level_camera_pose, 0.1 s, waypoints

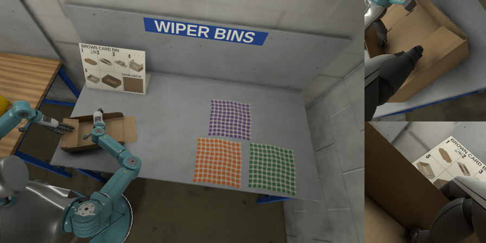R -475 1134 582, -10 88 47, -19 -48 86, 20, tips 16 30 122, 21 63 125, 4 67 124. L -711 1069 446, -35 92 -16, -90 -38 -21, 31, tips 55 -104 74, 27 -144 97, 5 -156 99. Base. Camera 1978, 4 90 44, 100 -5 0
R381783395490588547481452586020t500500500i500500500m500500500 L322767361465592484410462479031t500500500i500500500m500500500 B500500500

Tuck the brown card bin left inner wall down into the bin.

R381784396490588547481452586024t499497501i500499500 L322769362458589483413455480030t501500500m500503504
